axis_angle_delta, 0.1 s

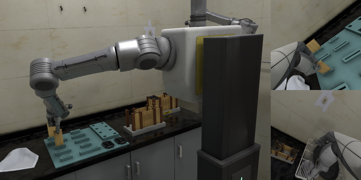R 634 -479 533, 0 0 -100, 99 -14 0, 104, tips 9 -10 133, 25 112 135, 7 113 135, -11 113 131. L 652 501 120, -1 0 -100, -100 0 1, 0, tips 17 -43 134, 18 -57 135, 7 -48 69, -11 -45 61. Base. Camera -608 692 647, 84 -48 -25, -51 -86 -5

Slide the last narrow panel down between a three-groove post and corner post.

right position: 0.0 0.0 0.0; rotation: 0.92 -0.40 0.04 0.1
left position: -0.1 -1.4 2.8; thumb: 0.2 -2.5 -1.2; index: 0.5 2.6 -1.3; middle: 0.0 0.0 -0.1; ring: 0.0 -0.2 -0.1
base: 0.0 0.0 0.0
